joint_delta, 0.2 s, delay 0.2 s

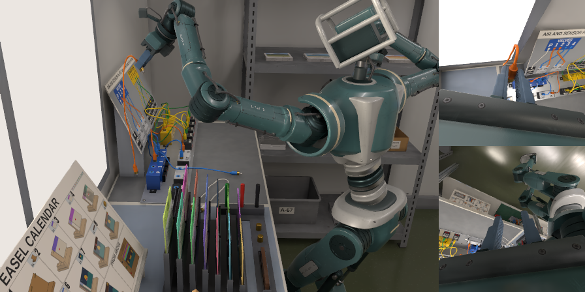R joints 76 110 -30 133 141 -107 -48, 188 -329 351, 3 28 -96, -100 3 -3, 32. L joints 127 61 -85 84 73 -100 -139, 515 455 490, 58 29 -76, 44 -90 -1, 14. Torso joints 381. Base. Camera -564 1226 807, 63 -66 -41, -71 -70 2

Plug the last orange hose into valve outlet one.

L500500500500500500500493 B500500500
